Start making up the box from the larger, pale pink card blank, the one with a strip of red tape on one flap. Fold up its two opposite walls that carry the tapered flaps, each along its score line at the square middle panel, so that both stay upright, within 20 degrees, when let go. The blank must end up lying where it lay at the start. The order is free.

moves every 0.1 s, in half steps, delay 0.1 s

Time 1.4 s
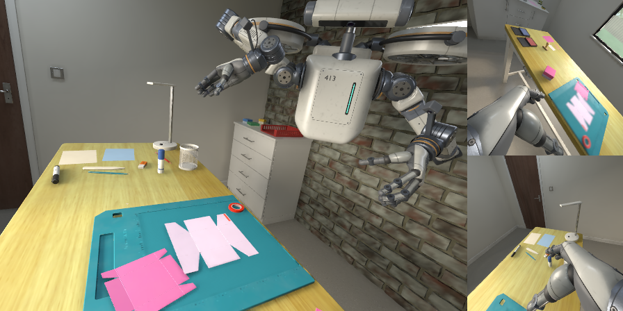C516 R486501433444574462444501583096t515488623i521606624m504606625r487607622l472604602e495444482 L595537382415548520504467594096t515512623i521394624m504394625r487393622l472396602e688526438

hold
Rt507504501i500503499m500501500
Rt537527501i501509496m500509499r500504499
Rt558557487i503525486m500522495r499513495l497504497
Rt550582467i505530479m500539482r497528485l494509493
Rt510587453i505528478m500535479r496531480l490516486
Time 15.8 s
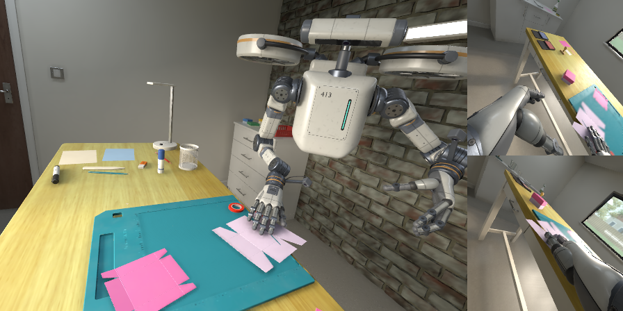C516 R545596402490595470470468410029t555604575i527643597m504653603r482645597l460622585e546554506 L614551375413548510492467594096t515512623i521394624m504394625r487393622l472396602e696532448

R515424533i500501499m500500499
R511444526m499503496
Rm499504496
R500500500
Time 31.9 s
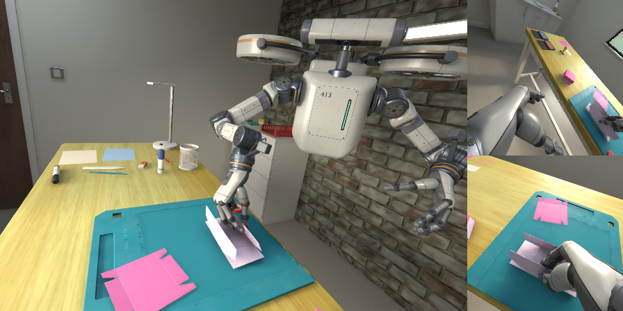C516 R520577374544588480417531453000t515541623i523552625m506550625r490543556l478542551e499530462 L614551375413548510492467594096t515512623i521394624m504394625r487393622l472396602e696532448

R481498503485498528500
R475502504487498527500
R471506504487498527500
R471506504489498523500
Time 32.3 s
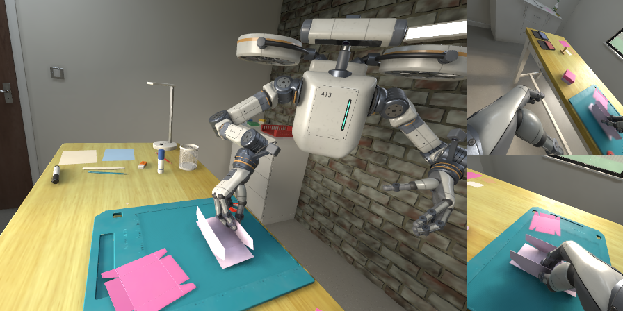C516 R515576375525592470414507450000t515541623i523552625m506550625r490543556l478542551e498530465 L614551375413548510492467594096t515512623i521394624m504394625r487393622l472396602e696532448

R476506506492500515500
R486504503496500509500t500513495
hold
hold
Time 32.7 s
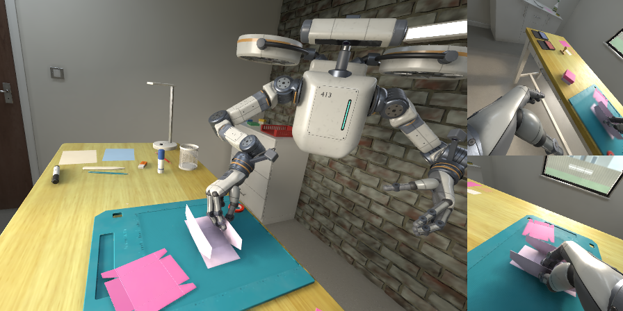C516 R510577375513593464414493449000t515541624i523552625m506550625r490543556l478542551e498531468 L614551375413548510492467594096t515512623i521394624m504394625r487393622l472396602e696532448

hold
Rt500507498i500497499m500496498
Rt500501500i500499500m500499500
Rt500498500i500502500m500502500
Rt500496500i500504500m500504500
Rt500490500i501511500m500512500r500499502l500499501
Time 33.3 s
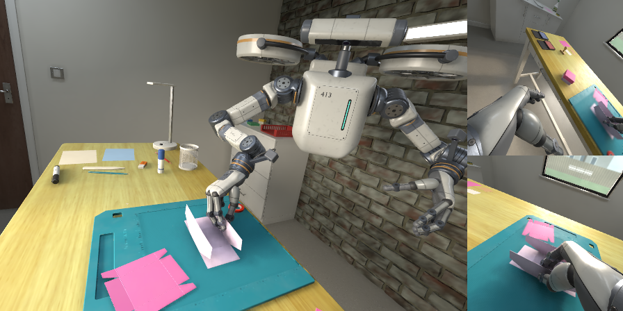C516 R510578375513593465414493449000t515539624i524553625m506551625r490543556l478542551e498531468 L614551375413548510492467594096t515512623i521394624m504394625r487393622l472396602e696532448

Rt500490500i500511500m500512500r500497503l501498505
Rt500494500i500507500r500498506l500499504
Rl501498504
Rr500500503l500499504
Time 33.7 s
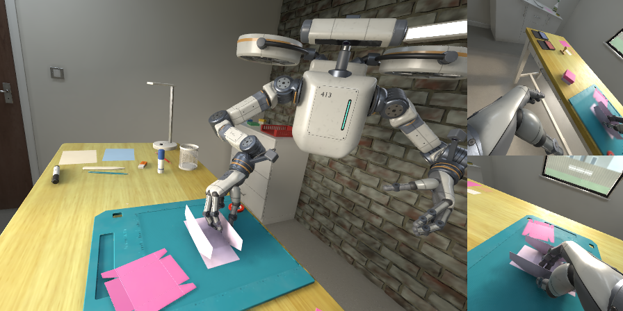C516 R510578375513593465414493449019t515529624i524564625m506564625r490540560l478540554e498531468 L614551375413548510492467594096t515512623i521394624m504394625r487393622l472396602e696532448

Rr500500502l501499504
Rr500500502
Rr500500502
Rr500500502l500500501
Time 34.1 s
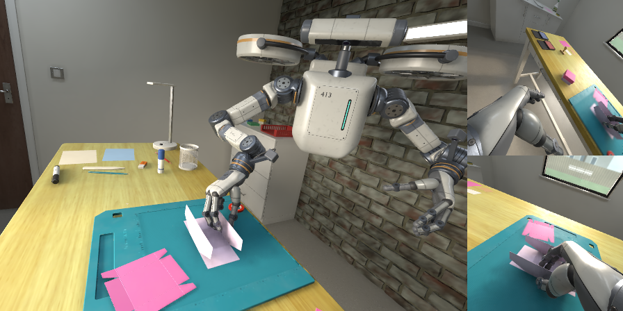C516 R510578375513593465414493449020t515529624i524564625m506565625r490540564l479539559e498531468 L614551375413548510492467594096t515512623i521394624m504394625r487393622l472396602e696532448

Rr500500502
hold
R500474500t500487500i500513500m500512500e490486498
R500430500t500480500i500520500m500520500e481470494
R505406511497500504500
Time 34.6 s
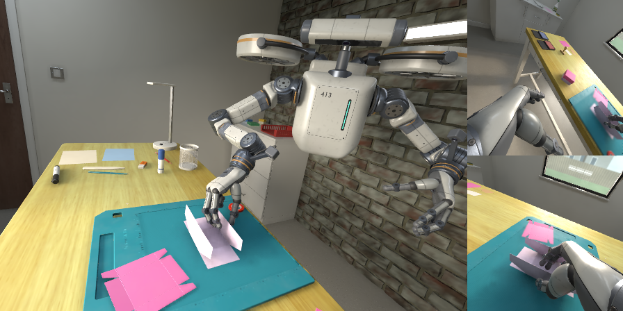C516 R510573375513593465414493450032t515523624i524571626m506571625r490540566l479539560e497530468 L614551375413548510492467594096t515512623i521394624m504394625r487393622l472396602e696532448

R511410530494500514500t500490500
R516426548489500523500i500503500
R519444555485500528500
R520462562486498530500
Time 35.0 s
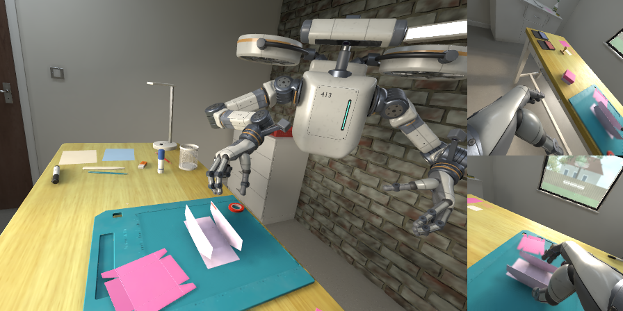C516 R512555383501591458416479451060t515509624i524584625m506584625r490540566l479539560e493524470 L614551375413548510492467594096t515512623i521394624m504394625r487393622l472396602e696532448

R520474562487498531500
R519484555488500529500
R515492546489500523500
R509498531492500515500
